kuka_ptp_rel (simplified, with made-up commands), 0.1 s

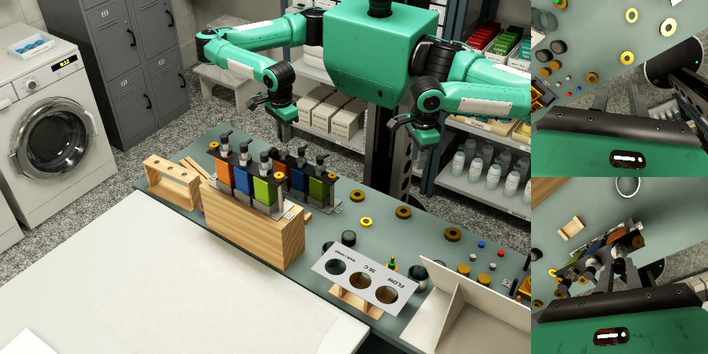R joints 96 24 -84 103 -83 96 97, 532 -35 200, 0 1 -100, -31 -95 -1, 20. L joints 112 74 -94 123 -76 100 10, 444 361 231, 0 0 -100, -65 -76 0, 32. Torso joints 620. Base. Camera 1535 810 1162, -56 -52 -65, -64 77 -7

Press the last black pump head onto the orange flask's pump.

R: PTP_REL {A1 -0.19, A2 0.00, A3 -0.14, A4 0.03, A5 -0.22, A6 -0.18, A7 0.00}
R: GRIP(10.3)
